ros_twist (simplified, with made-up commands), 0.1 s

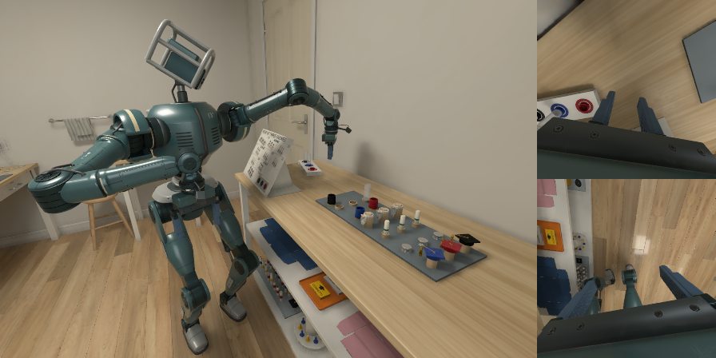R 379 -173 108, 0 0 -100, 0 -100 0, 110. L 299 635 144, 0 0 -100, 44 -90 0, 40. Base. Camera 986 -440 484, -69 63 -34, 69 73 -5

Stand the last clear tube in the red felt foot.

right_twist: {linear: {x: 0.000, y: 0.000, z: 0.000}, angular: {x: 0.00, y: 0.00, z: 0.00}}
right_gripper: {position: 0.110}
left_twist: {linear: {x: 0.256, y: -0.118, z: -0.010}, angular: {x: 0.00, y: 0.00, z: 0.00}}
left_gripper: {position: 0.040}
cmd_vel: {linear: {x: 0.000, y: 0.000}, angular: {z: 0.00}}
